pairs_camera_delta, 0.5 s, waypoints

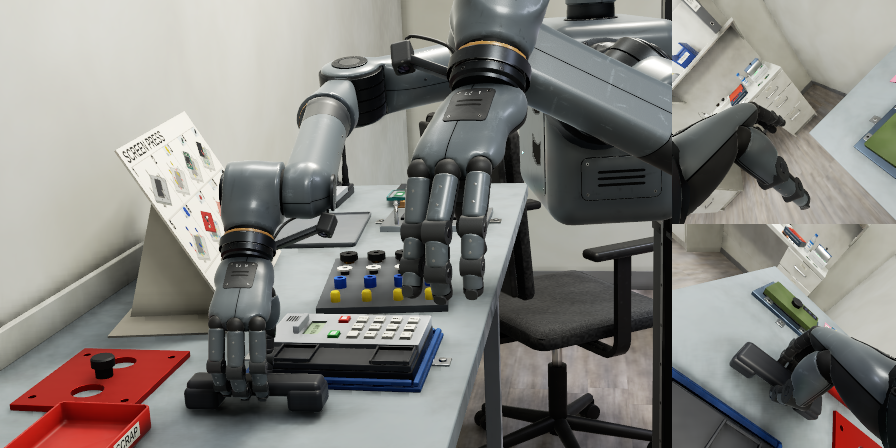R -87 175 1141, 7 97 24, -17 25 -95, 29, tips 17 23 123, 25 68 124, 6 68 125, -14 68 121. L 91 28 787, 8 98 21, 42 -22 88, 96, tips 17 13 122, 29 -106 123, 6 -107 125, -18 -107 121. Base. Camera 460, -6 -97 -23

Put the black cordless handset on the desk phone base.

R: position x=+27 y=-57 z=-5 rotation rx=+0.0 ry=+1.1 rz=+0.3 grip=-15 thumb thumb_x=+1 thumb_y=+16 thumb_z=-4 index index_x=-1 index_y=-9 index_z=-2 middle middle_x=+0 middle_y=-5 middle_z=-1 ring ring_x=+0 ring_y=-3 ring_z=-1 | L: position x=+0 y=+0 z=+0 thumb thumb_x=+0 thumb_y=+0 thumb_z=+0 | base forward=+0 left=+0 turn_left=+0.0
